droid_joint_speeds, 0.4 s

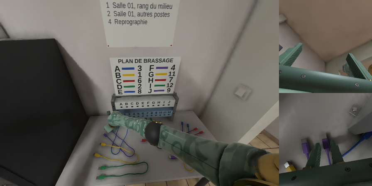R joints 61 -3 -65 31 62 -57 24, 635 -35 842, 39 18 -90, 43 -90 0, 24. L joints -19 14 25 133 -143 -79 -82, 219 349 1301, 0 -14 99, -90 -44 -6, 110. Torso joints 407. Base. Head -25 32. Camera 125 -38 1466, 77 -36 -53, -42 -91 0

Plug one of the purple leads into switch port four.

[0.01, -0.06, 0.03, -0.16, 0.04, 0.06, -0.12, 0.78, 0.00, 0.00, 0.00, 0.00, 0.00, 0.00, 0.00, 0.00, 0.000, 0.000, 0.000, 0.000, 0.00, 0.00]
